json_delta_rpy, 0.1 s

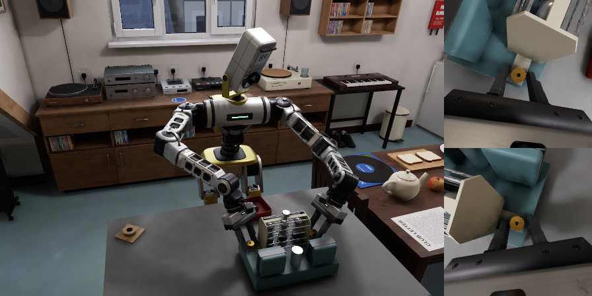R 635 -99 76, 43 27 -86, 54 -84 0, 36. L 626 138 74, 12 -48 -87, -97 -23 0, 36. Base. Camera 1403 -371 856, -86 20 -47, 21 98 1

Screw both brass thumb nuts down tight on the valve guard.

{"right": {"position": {"x": -0.5, "y": 0.4, "z": 9.5}}, "left": {"position": {"x": 0.2, "y": 0.3, "z": 10.1}, "rotation": {"roll": 0.1, "pitch": -0.1, "yaw": -0.4}}}
